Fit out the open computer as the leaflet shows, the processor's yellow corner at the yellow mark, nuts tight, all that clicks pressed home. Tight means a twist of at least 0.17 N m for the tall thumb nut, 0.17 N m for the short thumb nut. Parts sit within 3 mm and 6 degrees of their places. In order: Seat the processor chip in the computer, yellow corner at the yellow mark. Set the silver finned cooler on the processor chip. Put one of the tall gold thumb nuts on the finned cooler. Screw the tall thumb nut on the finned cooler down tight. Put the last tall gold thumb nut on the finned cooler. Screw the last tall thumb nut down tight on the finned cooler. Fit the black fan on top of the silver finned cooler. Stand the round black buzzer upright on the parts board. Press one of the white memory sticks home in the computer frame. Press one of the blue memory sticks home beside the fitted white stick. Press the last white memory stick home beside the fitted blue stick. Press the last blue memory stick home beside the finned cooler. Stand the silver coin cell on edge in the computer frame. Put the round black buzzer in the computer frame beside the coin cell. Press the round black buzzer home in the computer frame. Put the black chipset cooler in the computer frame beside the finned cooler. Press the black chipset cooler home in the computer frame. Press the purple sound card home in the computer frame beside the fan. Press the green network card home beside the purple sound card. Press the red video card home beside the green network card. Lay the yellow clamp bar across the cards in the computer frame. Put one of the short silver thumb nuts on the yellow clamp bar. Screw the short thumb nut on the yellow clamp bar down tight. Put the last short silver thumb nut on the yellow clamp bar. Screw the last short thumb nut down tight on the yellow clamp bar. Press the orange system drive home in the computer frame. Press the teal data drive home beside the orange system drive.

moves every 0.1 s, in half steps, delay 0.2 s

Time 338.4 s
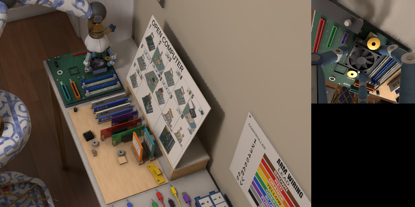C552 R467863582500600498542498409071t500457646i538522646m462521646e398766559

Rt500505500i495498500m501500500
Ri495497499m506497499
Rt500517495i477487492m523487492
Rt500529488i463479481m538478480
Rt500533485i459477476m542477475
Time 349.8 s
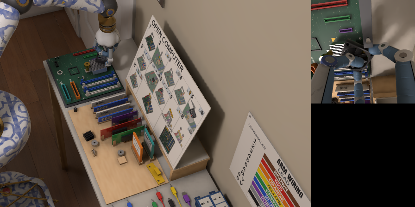C552 R477860587501600498598498480033t500493631i530503641m466505644e410766554

R493532504498540501500
R494532505497532500500
R495532504500518500500
hold
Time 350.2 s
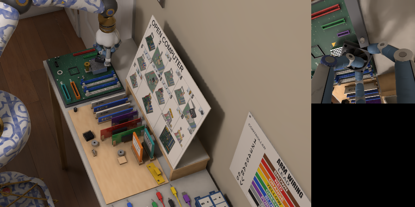C552 R477860587501600498590498457032t500493631i532499640m468509644e409767555

hold
R494532505498504501500
R494532505498508501500
R495532504498508501500
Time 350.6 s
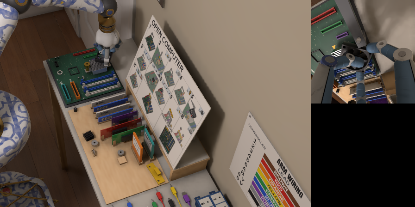C552 R477860587501600498589498454032t500493631i532497640m468510644e409767555

R495532504500508500500
R497532505500508500500
R497532505500508500500
R497532505500508500500
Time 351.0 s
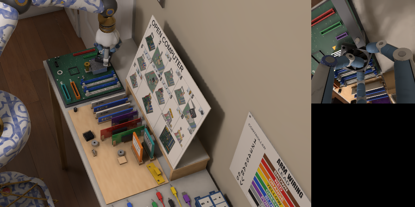C552 R476860587501600498586498449032t500493631i532497640m469512644e408767556

R497532505498508501500
hold
hold
hold
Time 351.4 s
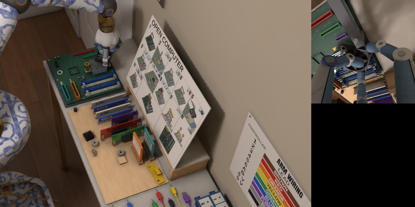C552 R476860587501600497584497446032t500493631i532496640m469513644e408767556

R497532505501504502500
hold
R497532505500502500500
hold
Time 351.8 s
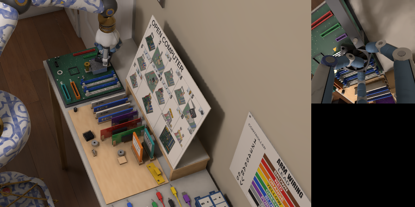C552 R476860587501600498583498445032t500493631i532495640m470513644e408767556

hold
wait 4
R497516505e494508508
R497502505
R495494507
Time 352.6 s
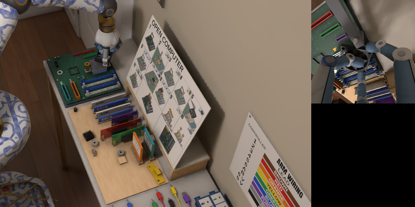C552 R476860587501600497583498445032t500493632i532495640m470513645e408767556

R497490503m539484477
R500492500t500495505i462501483
hold
hold
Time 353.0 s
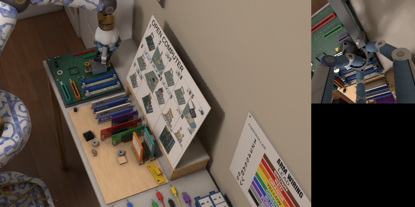C552 R476858587501600497583498445033t500492634i532495641m469510645e407766556

hold
R500500500
hold
Rt500494505
hold
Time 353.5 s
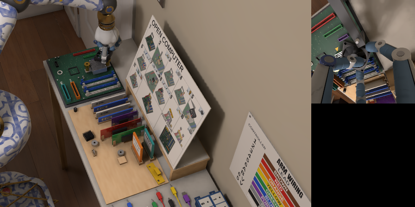C552 R476858587501600497583498444032t500494633i532495641m469509644e407766556

hold
R498496494
R495492488
R496482483500504500500
R495476476501508502500
R489482457504514502500
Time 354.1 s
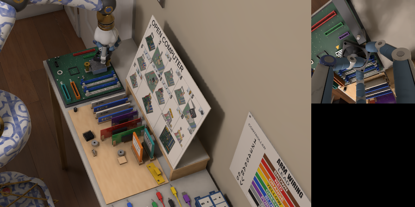C552 R475856585501600497583498444032t500494633i532495641m469509644e406764555

R483496435505520503500
R483502425507524505500
R484502424507526505500
R483500425507526505500
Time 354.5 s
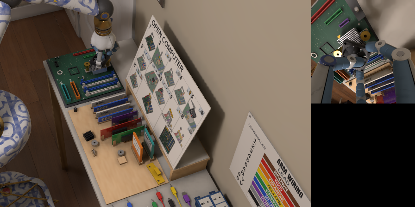C552 R472854573499600502574502433032t500494633i532495641m469509644e403755549

R483500425505524506500e495470473
R484502424505524506500e499474474
R484502424505526506500
R483502425505526506500
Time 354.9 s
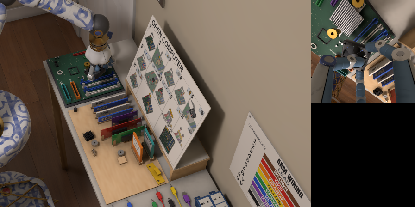C552 R469854557496600508560509421032t500494633i532495641m469509644e403748543

R483502425505524506500
R483502425504524507500
R481502424505524509500
R484502424505524509500
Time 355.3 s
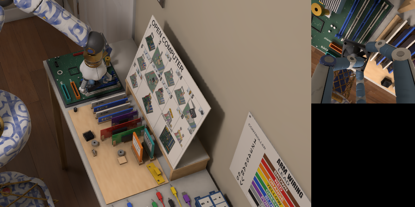C552 R465855541494599513544515411032t500494633i532495641m469509644e404743535

R486504425504524507500
R485514428504524507500
R485528434504522507500e532508488
R488544447504516507500e543520500
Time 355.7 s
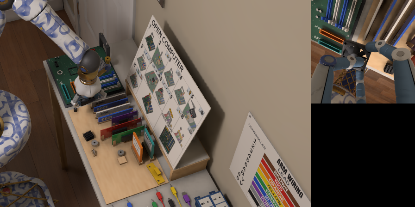C552 R461856526492598519526521406032t500494633i532495641m469509644e408740528

R491556463501512504500
R494552478500508503500
R498540491
R499524498
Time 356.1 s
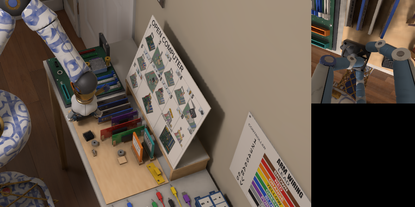C552 R459867517490597522516523404032t500494633i532495641m469509644e417745529

R500512500
R500504500
hold
R500500500
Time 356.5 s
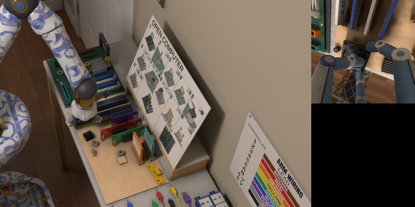C552 R459870517490597522516523404032t500494633i532495641m469509644e420747529

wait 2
R500504500502500499500
R500508500
R500512500500500497500
R502512499
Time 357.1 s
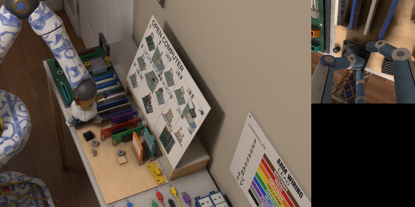C552 R459871517491597522516524404032t500494633i532495641m469509644e420747529

R499508498
R500506500i463499483m538485478
Rt500488507i469503489m531489485
Rt500478511i485512500m514499497
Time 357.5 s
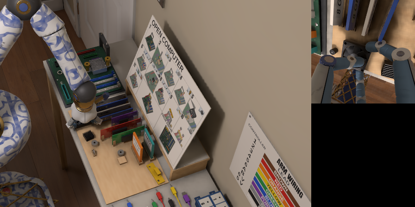C552 R459873517492597522516523404032t500493633i532495641m468509644e422748529

Rt500472513i499520505m500508502
Rt500470513i502522505m498510502
Rt500470510i502522504m499510501
Rt500472507i501514501m499507500
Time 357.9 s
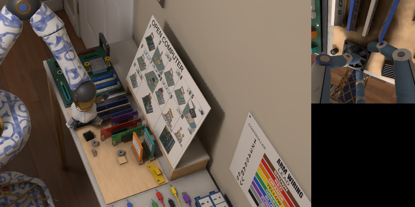C552 R460872517492597522517523404046t500478641i533509646m467513646e421748529

Rt500477504i502508501m500503500
Rt500484501i505511501m498502500
Rt500497500i511514502m494504500
Rt500504499i513516502m493504500
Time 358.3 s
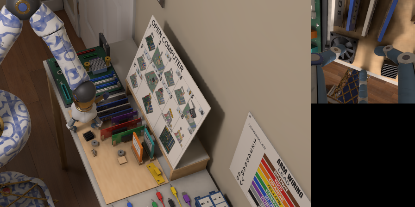C552 R460873517493597522517523404069t500448648i532515645m466520647e421748529

Rt500507499i514518502
Ri515518502
Ri516519502
Ri517520502
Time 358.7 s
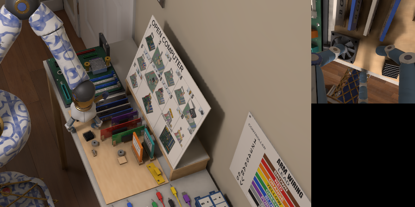C552 R459873517493597522517523404073t500453647i535518645m460524646e421748529

R503504497i518520502
R502492499i518521501
R500476500501500502500i518519501
R501456504500498500500
R502440514499492498500t500503500i504498500m502498500
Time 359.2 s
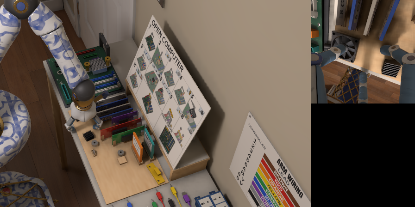C552 R459871517493597522517523404085t500453647i547533647m459524646e419746528

R507444542498476494500t500508500i495490500m507496500
R516458571496460490500t500512500i493489500m510494500e455488518
R521474595495446488500t500512500i492491500m510494500
R525482608494436487500t500512500i490492500m510494500
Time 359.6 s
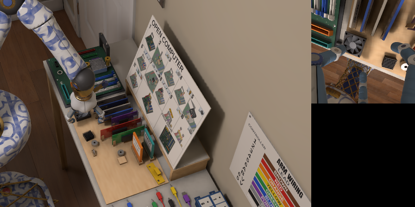C552 R461860523494598520529521407082t500458647i552533647m463522647e409740528

R526484612494432487500t500512500i490493500m510494500
R527484614494432487500t500511500i490494500m510494500
R527486614495432488500t500505500i490494500m504498500
R527486614494432490500t500504500i490494500m505497500
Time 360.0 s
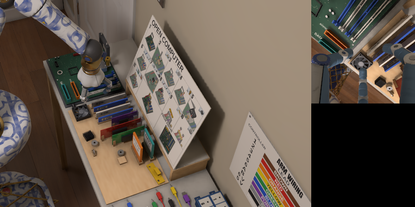C552 R466855546495599512570512430054t500473647i541524646m474515647e405744536

R526486612494432490500i490494500e503540543
R526486612493432492500i490494500m503498500e508546543
R525492608493436492500i490494500
R524500595495442494500t500501500i495497500
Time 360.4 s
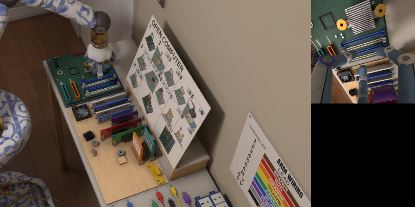C552 R472852570498600504596503473037t500478647i530517647m480511647e406752545

R515514563497460497500t500507497i493496497m509495496
R508526530499482498500t500500499i498499500m501500500
R504524510502494499500t500501499i498499499m502499499
R501514502t500496502i498499502m496502502
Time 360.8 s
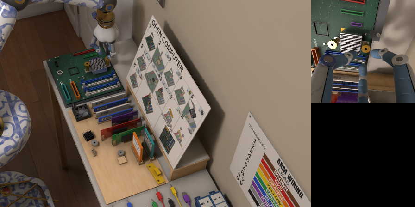C552 R476854587500600499600500508025t500482645i521512645m484509645e410761551

Rt500498501i498499501
hold
hold
R502510499
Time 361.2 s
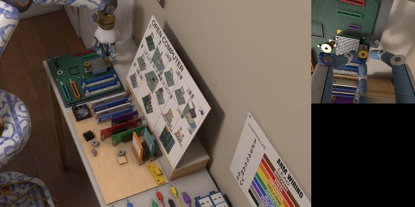C552 R476856587500600500600500510027t500479646i519511647m482510647e410762551

R502518499
R500522500
R499522498
R500520497
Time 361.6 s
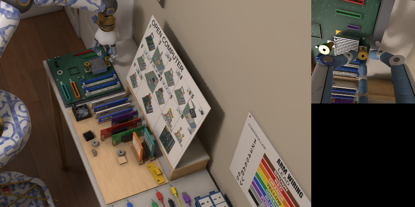C552 R476859587500600500600500510027t500479646i519511647m482510647e411763552

R502514499
R500506500
hold
Rt500502500i497498500m503499500
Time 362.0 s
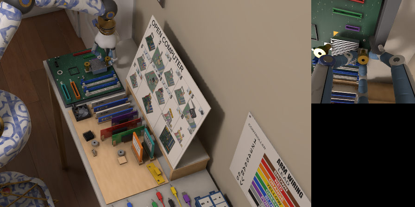C552 R476863587500600500600500510027t500479646i519511647m482510647e411765553

Rt500504500i495497500m505498500
Rt500504500
Rt500504500i495497500m505497500
Rt500505500i499500499m501499499
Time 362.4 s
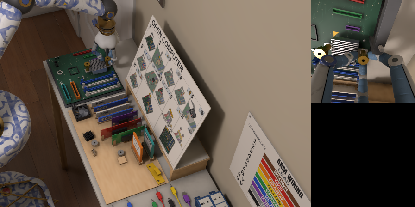C552 R476863587500600500600500509021t500482646i516509647m485509647e411764553

Rt500506497i490494495m510494495
Rt500519489i475486482m525485482
Rt500528481i464479469m536479469
Rt500528481i464479469m536480469
Rt500530479i462478466m538479465
Ri462478465
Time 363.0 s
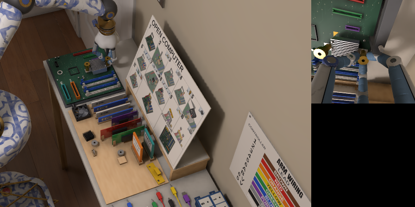C552 R476863587500600500600500509015t500485645i514508646m487508646e411765553

Rt500530479m538478464
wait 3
R501496502
R503494500
hold
hold
R501494502500518500500
R501494502500534500500
R501494502500542500500
R502494499500540500500
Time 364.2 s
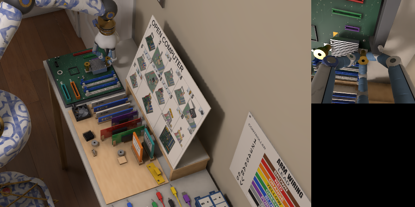C552 R476863587500600499600500501015t500485645i514507646m487508646e411765553

R501494502500524500500i460482465
R501494502500510500500i458484464m534476465
hold
Ri457485464m533474466
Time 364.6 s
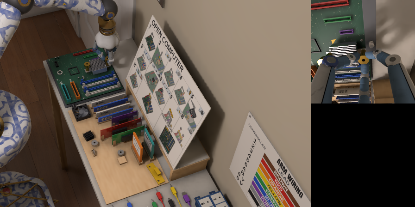C552 R476863587500600499598500480015t500485645i516504646m490510645e410766554

hold
hold
R501494502502502499500i457486465m533473466
hold
hold
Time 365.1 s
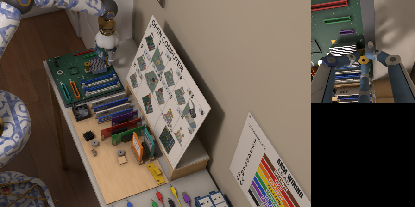C552 R476863587500600499598500479015t500485645i516504646m490510646e410766554

R503494503500502500500i456486463m532472465
hold
hold
Rt501531479i456487464m532471465
hold
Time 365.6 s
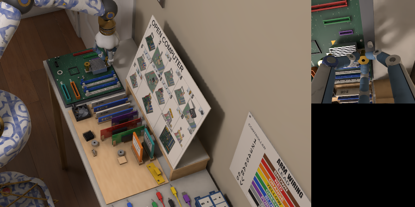C552 R476863587500600499598500478015t500485645i515505646m489510646e410766554

hold
R502494499500504500500
Rt501530479i458487465m533470464
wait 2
R502494499500504500500
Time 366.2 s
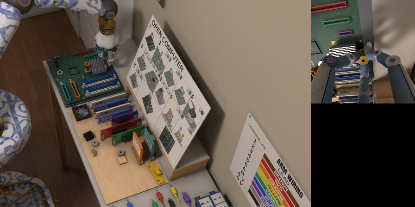C552 R476863587500600499597500477015t500485645i514506646m488510646e410766554

R502494499500508500500t501531478i457488464
Rt501531478m532469463
hold
hold
Rt501531478i457489464m532468463
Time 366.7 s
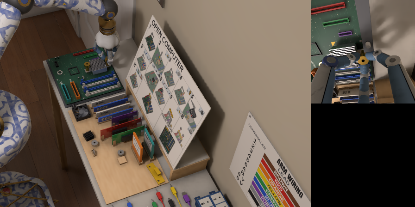C552 R476863587499600499597500474015t500485645i514506646m488510646e410766554

R502494499500504500500t501531478
Rt501531478
Rt501531478
Rt500531479i485476480m537482466
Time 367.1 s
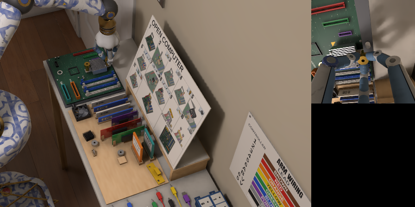C552 R476863587499600499596500473015t500484646i509512645m488509646e410766554

R510500499t500524485i498483495m530500480
Rt500513492i503488502m525509489
Rt500510494i501495502m521506490
Rt500500498i511504508m511511497
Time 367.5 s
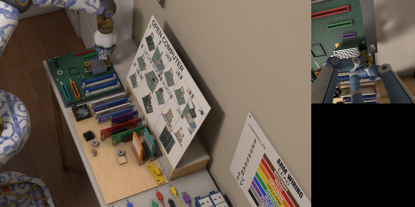C552 R474862588499600500596501473009t500498639i485501629m493481635e409765554

Rt500487505i525512514m495520506
Rt500482506i530515514m487525508
Rm490522507
R505508496499500498500t500490503i518506506
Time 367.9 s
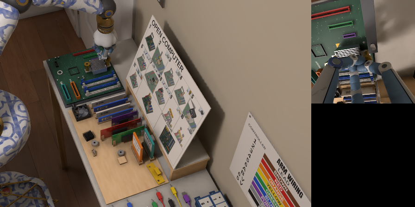C552 R475861588499600500596501473005t500491642i497505639m488489641e410765554

Rt500460506i500495499m512501495
Rt500470506i484486488m530489482
Rt500483502i511502505m500505501
R497508503t500521497i515506507m491507505
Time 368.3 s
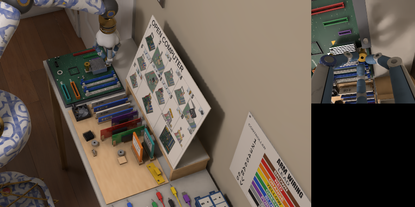C552 R477861587500600500596500473026t500465649i508508641m486505644e410765554

Ri516510508m487510506
Ri514508507m487509506
Ri515507507m494505503
R499502498i517509508m501500500e494504505
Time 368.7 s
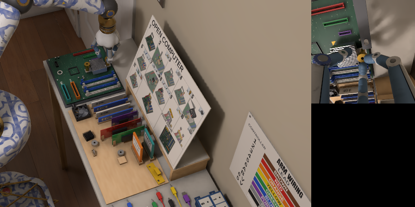C552 R476861587500600499596500473022t500475647i508506641m482510646e410765554

R500488500i520510509m503498499
R495474488500496500500i519510508
R489462462500486500500i502501501
R478470435500478500500t500495500i499499498m496502500
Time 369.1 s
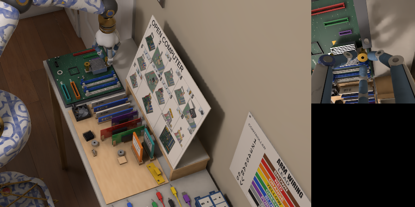C552 R476859587500600499596500473033t500478647i524514649m480512647e408764554

R472492413498470501500t500489500i501501497m491505500
R467508401498466501500t500484500i508505498m486508500
R465512398498464501500t500482500i513508499m484509500
R463512400498464501500t500485500i513508500m486508500
